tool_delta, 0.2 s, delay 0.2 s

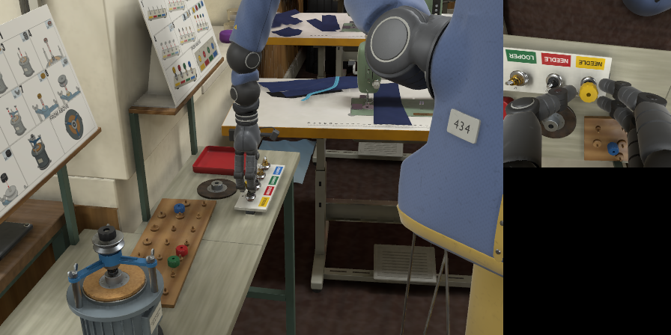R -39 857 1666, 0 100 1, -20 1 -98, 33, tips 0 -28 177, 15 27 178, -15 27 178. Base. Camera 936, -2 44 90, 100 4 0

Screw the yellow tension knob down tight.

R499501500500500409501t500500500i500500499m500500500 B500500500
